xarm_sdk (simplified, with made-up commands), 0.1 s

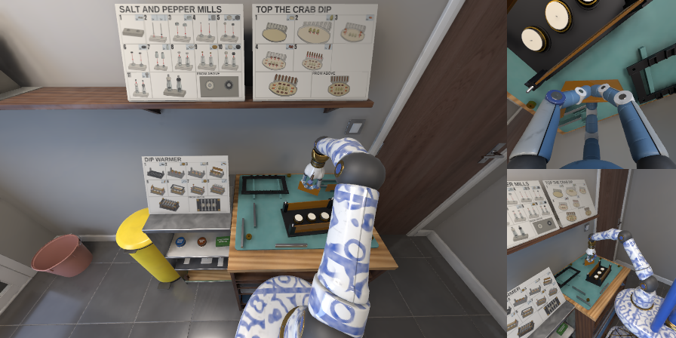R 613 -144 131, 4 0 -100, 86 50 4, 0, tips 0 -7 145, 6 2 145, -9 5 146. Base. Camera 25 150 755, 76 -1 -65, -2 -100 0
arm.set_servo_cartesian([612.6, -143.8, 131.5, 177.9, 1.1, 120.1])
arm.set_gripper_position(0)
arm.move_thumb(0.0, -7.5, 145.1)
arm.move_index(5.8, 1.7, 145.4)
arm.move_middle(-8.8, 5.5, 146.4)
base.move(0.0, 0.0, 0.0)

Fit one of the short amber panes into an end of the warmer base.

arm.set_servo_cartesian([589.9, -123.3, 141.5, 177.7, 0.7, 111.0])
arm.set_gripper_position(83)
arm.move_thumb(0.0, 8.7, 135.2)
arm.move_index(-16.5, -9.5, 128.4)
arm.move_middle(14.9, -8.6, 128.7)
base.move(0.2, 0.0, 0.0)
